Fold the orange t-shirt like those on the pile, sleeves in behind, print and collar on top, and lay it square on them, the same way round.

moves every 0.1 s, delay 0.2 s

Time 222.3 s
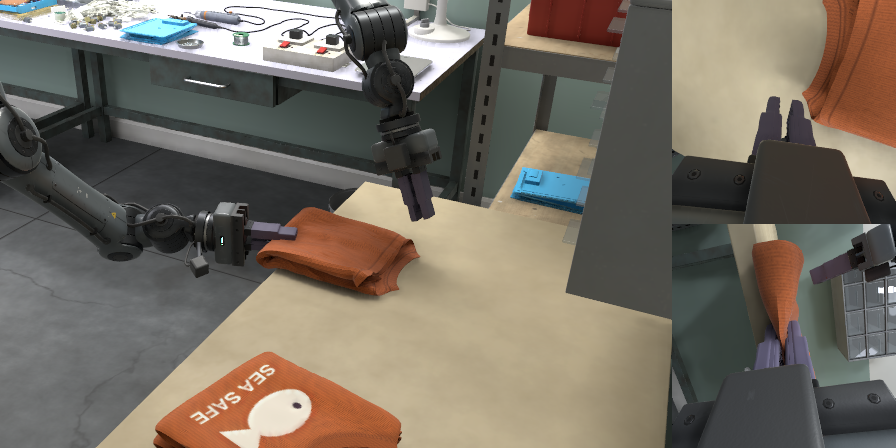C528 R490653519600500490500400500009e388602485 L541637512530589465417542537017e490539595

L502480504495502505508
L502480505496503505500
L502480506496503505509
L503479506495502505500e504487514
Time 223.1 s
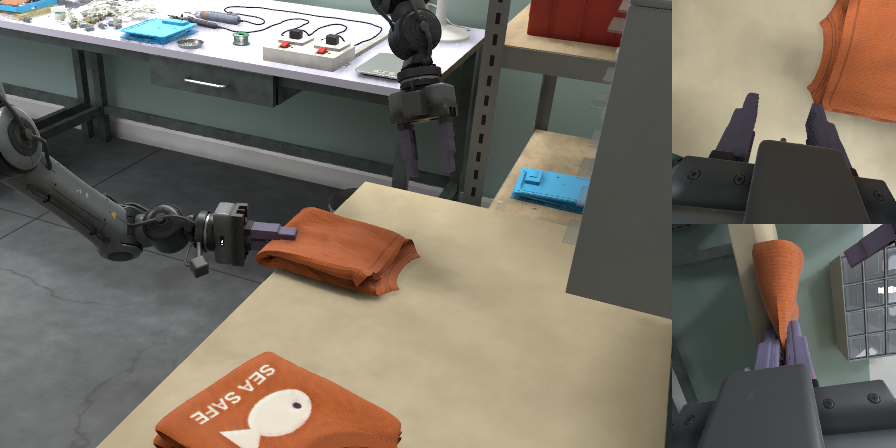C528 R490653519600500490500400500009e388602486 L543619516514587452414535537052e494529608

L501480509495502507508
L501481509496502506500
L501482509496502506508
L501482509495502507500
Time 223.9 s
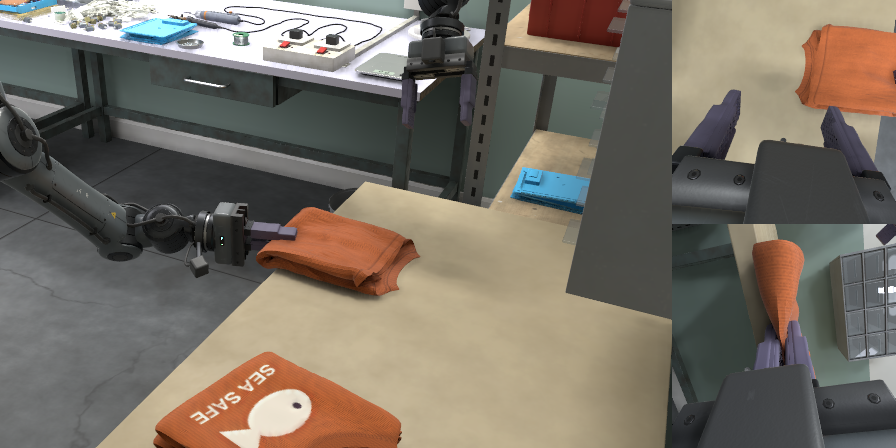C528 R490653519600500490500400500009e388602486 L544602525494580440411523539084e495525619

L501489507497501505500
L500494504498501503500
L500498501
hold
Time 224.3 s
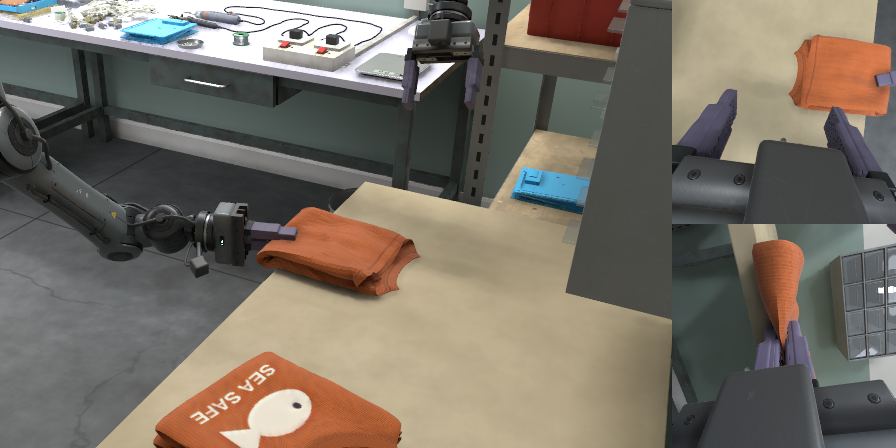C528 R490653519600500490500400500009e388602486 L544596528487576436410518539090e495523622

hold
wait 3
Re492503502
Re483506504
Re479508506
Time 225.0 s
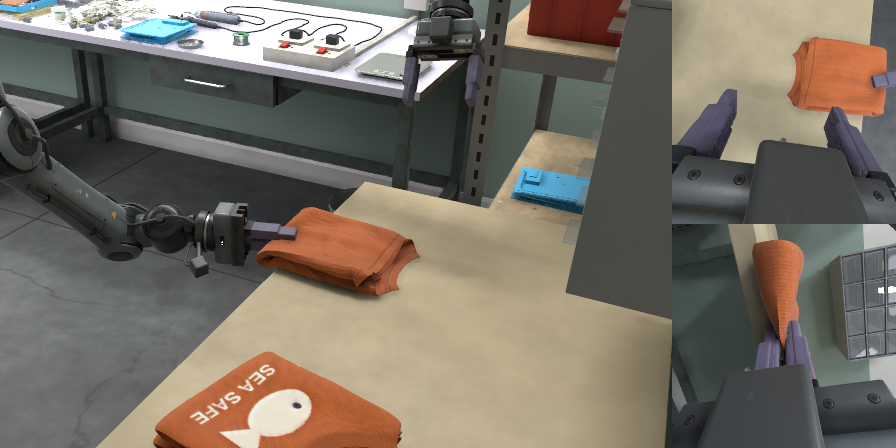C528 R490653519600500490500400500009e387602486 L544596529486575436410518540090e495523622

R499500500e479508507
Re480507508
Re480506510
Re480506512
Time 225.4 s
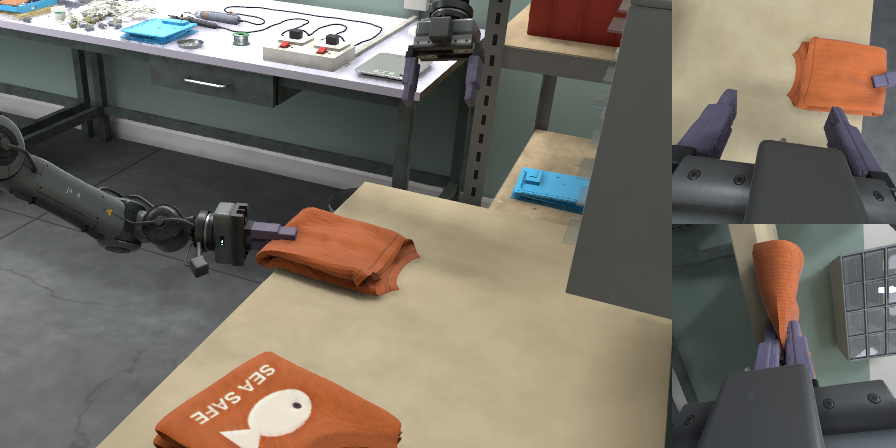C528 R490653519600500490500400500009e380605488 L544596529486575436410517540090e495523622

Re481505513
Re482504514
Re483504515
Re483504516
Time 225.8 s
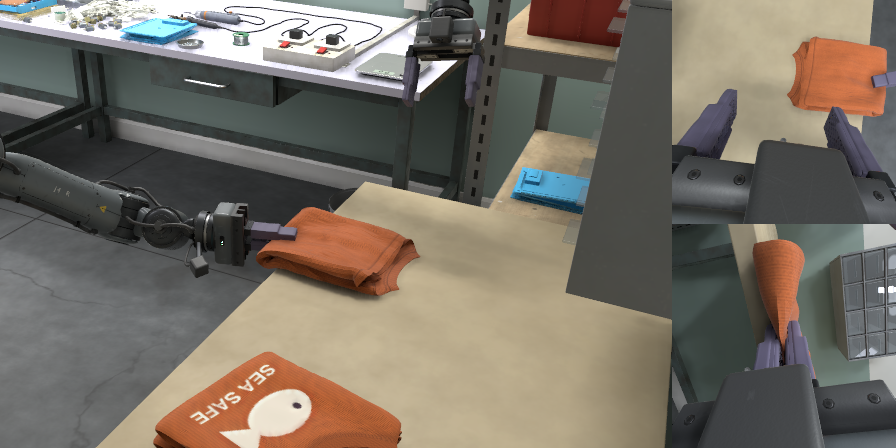C528 R490653519600500490500400500009e372608493 L544596529486575436410517540090e495523622

Re484503517
Re486502519
Re487501519
Re489501520
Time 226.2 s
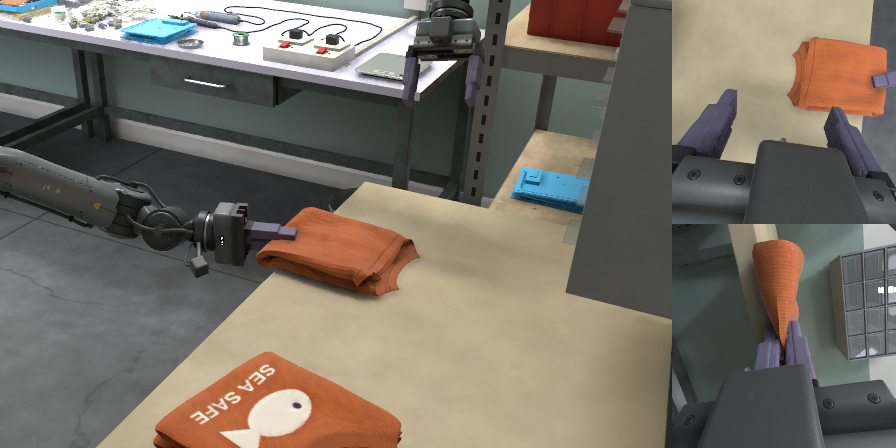C528 R490653519600500490500400500009e364609500 L544596529486575436410517540090e495523622

Re490500521
Re492499521
Re494498522
R500499501500500501500e494498518
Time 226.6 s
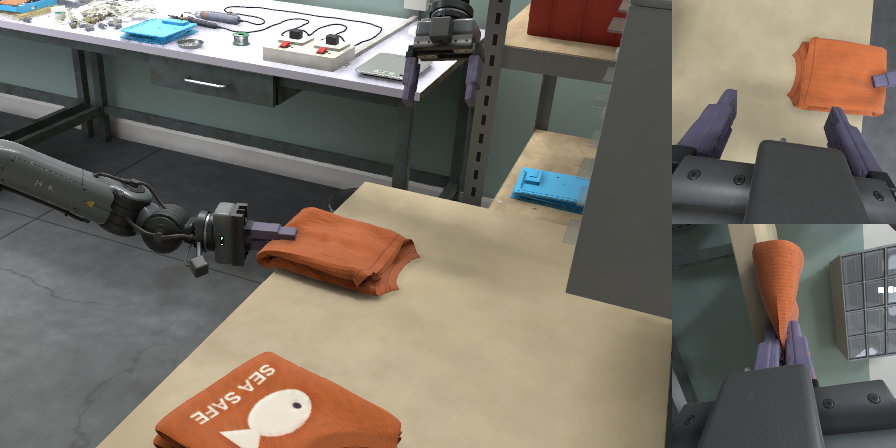C528 R490653519600500490500400500009e359609509 L544596529486575436410517540090e495523622

R500496501500501503500
R500494500501501504500
R500493500502500504500
R500493500503500505500
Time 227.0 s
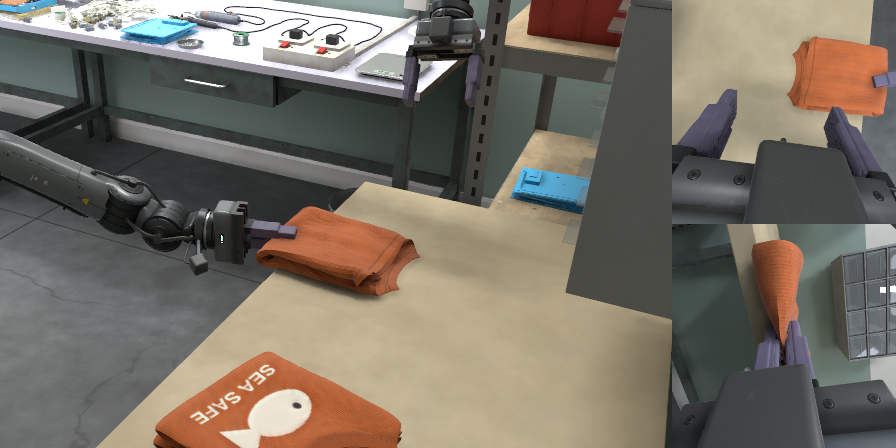C528 R490652519599503489503400499009e356609517 L544596529486575436410517540090e495523622

R500491501503500506500
R500490501503500507500
R499489500503500508500
R500488500504500509500
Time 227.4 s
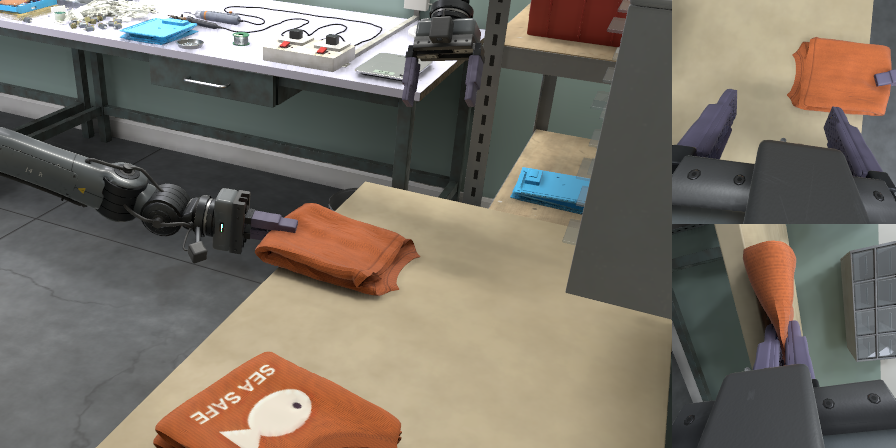C528 R490649519599512490511401495009e352608517 L544596529486575436410517540090e495523622

R501486500505500510500
R502485500505500511500
R502485499505500512500
R503484498505500513500
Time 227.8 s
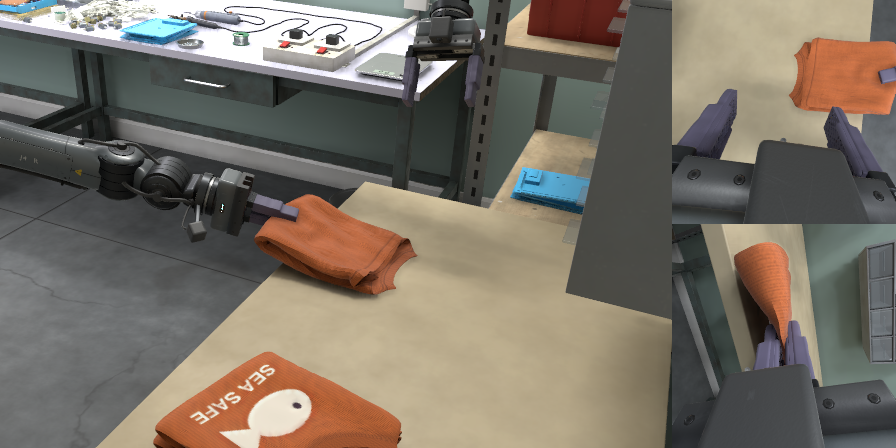C528 R490643519596526491525404489009e350608518 L544596529486575436410517540090e495523622

R503482498506500513500
R504481498506500513500
R504481498506500514500
R505480497506500514500
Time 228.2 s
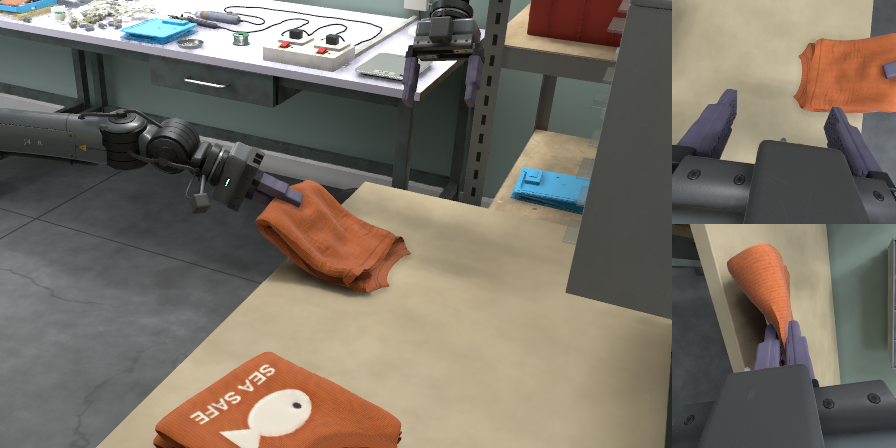C528 R491636519590543494541411482009e352608520 L544596529486575436410517540090e495523622

R505479497506500515500e526500508
R505478497506500515500
R505478498506500515500
R505478497506500514500
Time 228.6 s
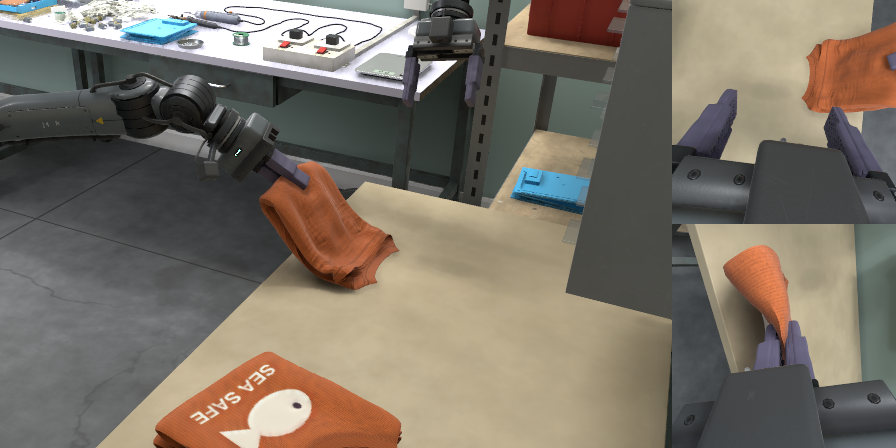C528 R493626517577563499561425473009e364608523 L544596529486575436410518540090e495523622

R505479496506500513500
R504479496505500512500
R504479496504500510500
R503479494504500509500
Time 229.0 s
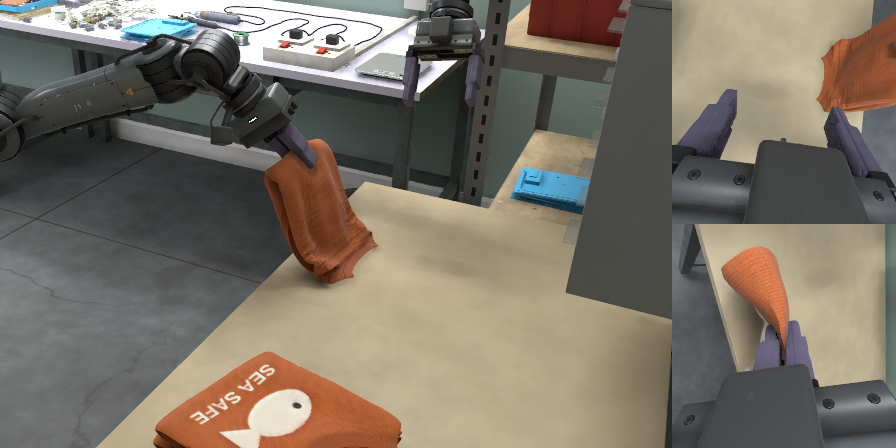C528 R496616516563577506574442467009e380607517 L544596529486575436410518540090e495523622

R502479492504500508500
R501480492503500506500
R499483492502500505500
R498486490501500504500e513495490
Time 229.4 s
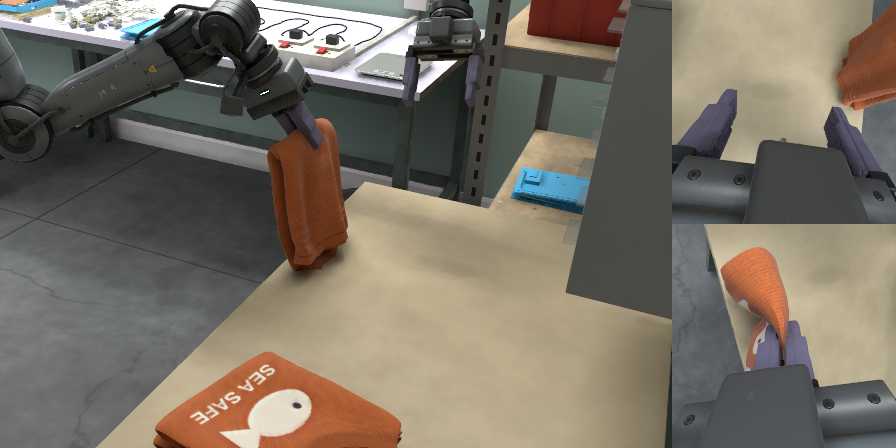C528 R497608513554584510581453464009e389604514 L544596529486575436410518540090e495523622

R497489490501500502500e508497491
R496492490501500502500
R495493489
R494494487
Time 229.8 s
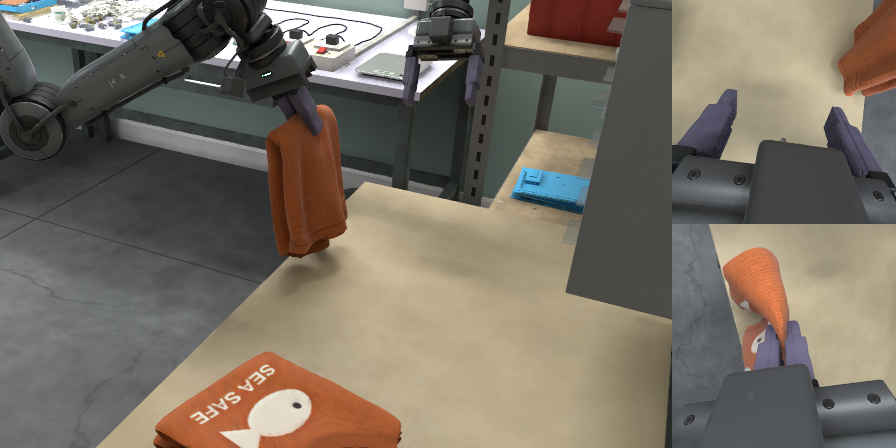C528 R496602509549586512583458463008e394602511 L544596529486575436410518540090e495523622

R494496487
R495497488
R495497489
R495498490500500501500
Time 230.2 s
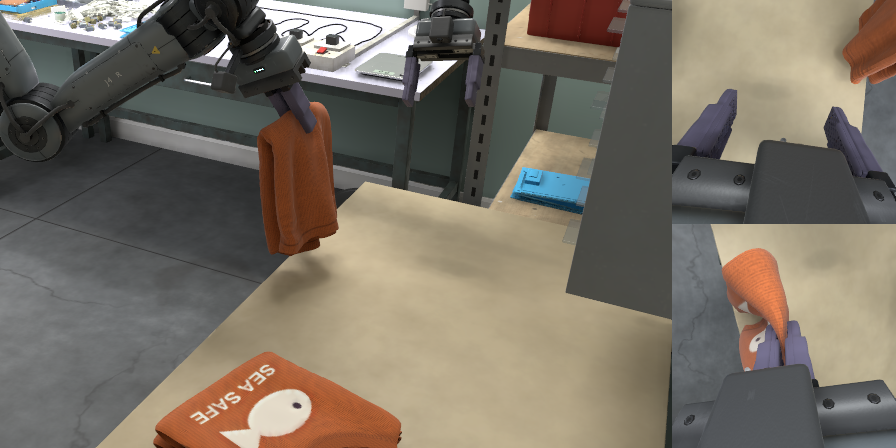C528 R494599504548587512583459463008e395602509 L544596529486575436410517540090e495523622

R496499491
R498499494
hold
hold
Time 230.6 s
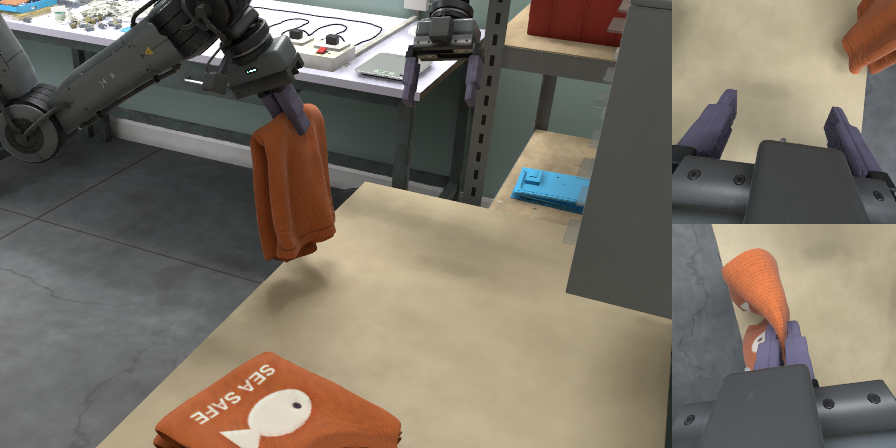C528 R491598499547587512584460463008e395602508 L544596529486575436410517540090e495523622

hold
hold
hold
hold
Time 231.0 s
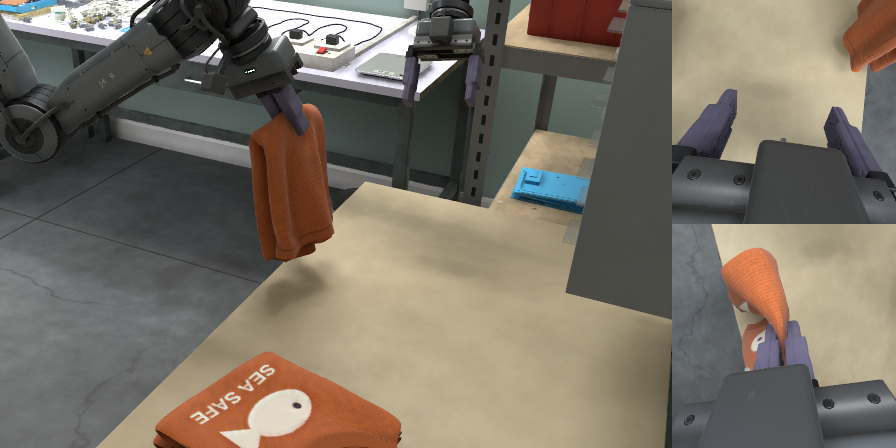C528 R491598499547587512584460463008e395602508 L544596529486575436410517540090e495523622

hold
hold
hold
hold
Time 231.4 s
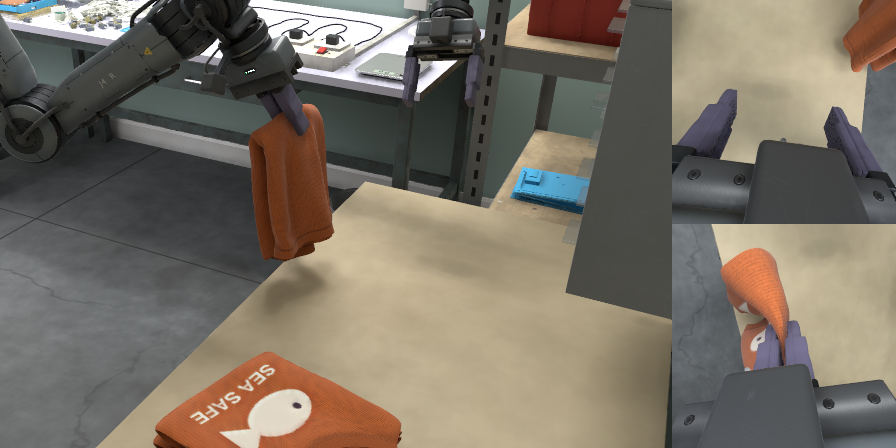C528 R491598499547587512584460463008e395602508 L544596529486575436410517540090e495523622

hold
hold
hold
hold
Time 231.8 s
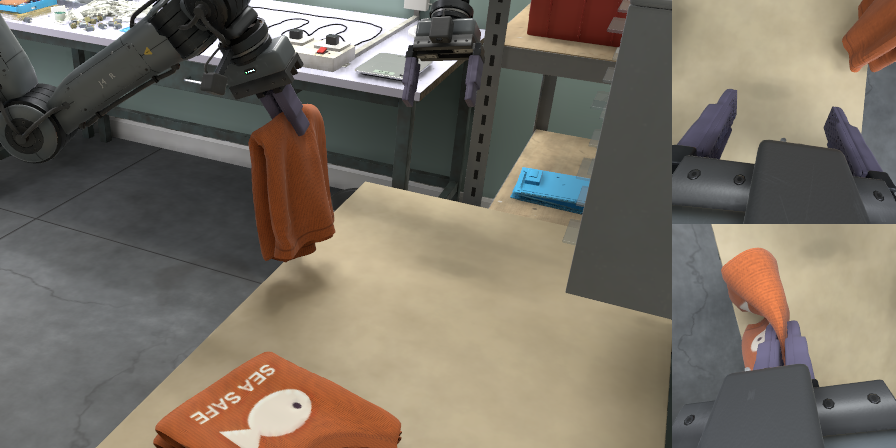C528 R491598499547587512584460463008e395602508 L544596529486575436410517540090e495523622

hold
hold
hold
hold
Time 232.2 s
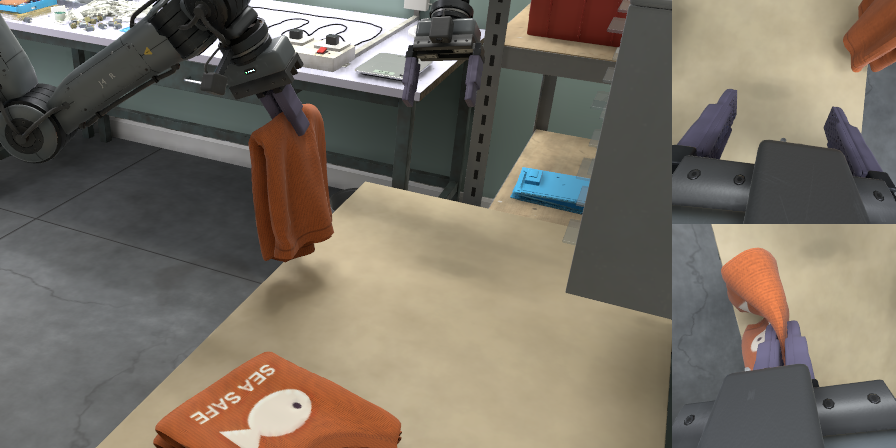C528 R491598499547587512584460463008e395602508 L544596529486575436410517540090e495523622

hold
R498499496502503499500
R497499492503506499500
R497500490503507499500
R498499490502507499500
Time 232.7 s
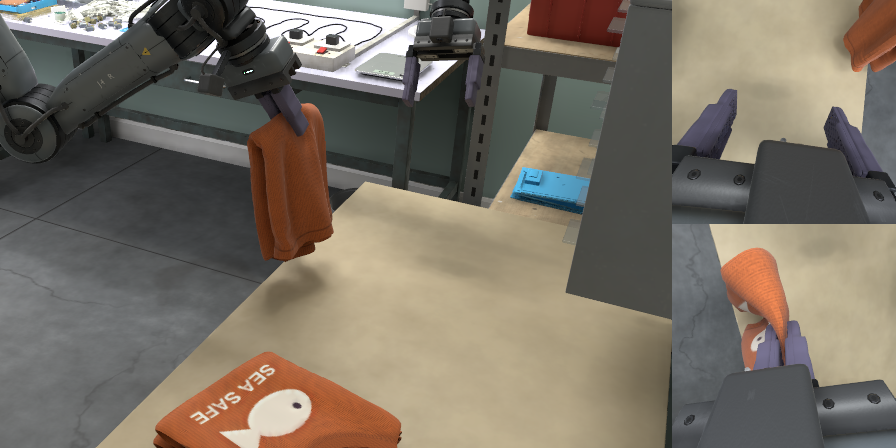C528 R491598498549586512582460460008e394603509 L544596529486575436410518540090e495523622

R498499490503507499500
R497499490503508500500
R497499490503508500500
R497498489503509499500
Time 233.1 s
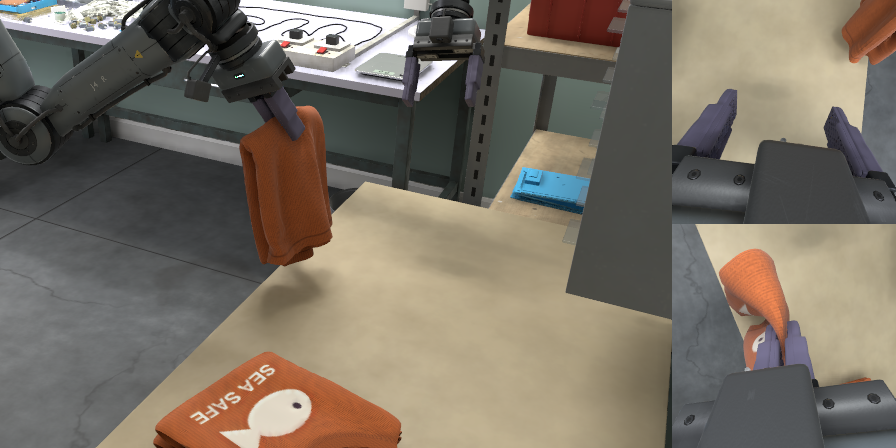C528 R490598493551585511577460449008e393603508 L544596529486575436410517540090e495523622

R498498489504509499500
R498499489504509499500
R498499488503510499500
R497499487503511499500
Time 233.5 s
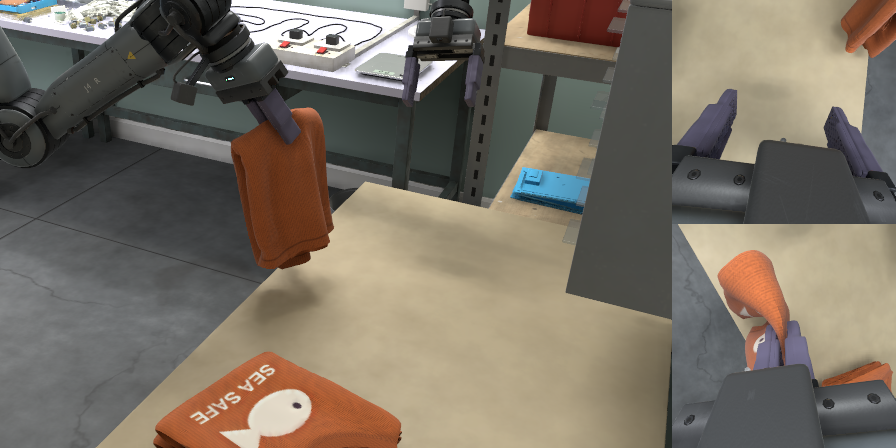C528 R488597489553584508569463438008e392604506 L544596529486575436410517540090e495523622

R497498487504511498500
R498498488504511498500
R498498488504511499500
R498498486504511499500
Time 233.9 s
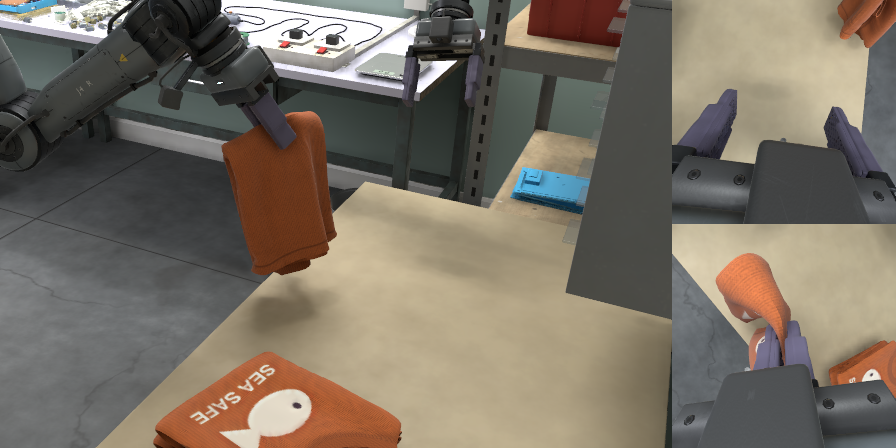C528 R487596482556582503555465424008e390604504 L544596529486575436410517540090e495523622

R499497486504512498500
R499497487504512498500
R498498486504512499500
R498498485504513498500
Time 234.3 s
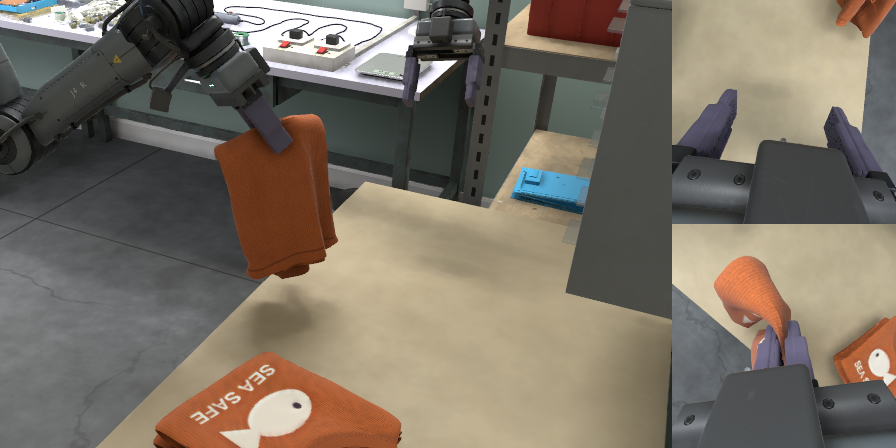C528 R486595476558581498539469413008e389604500 L544596529486575436410517540090e495523622

R499497486504513498500
R500497486505513498500e500498484
R501497486505513498500e501497484
R500496485505514499500e500497484
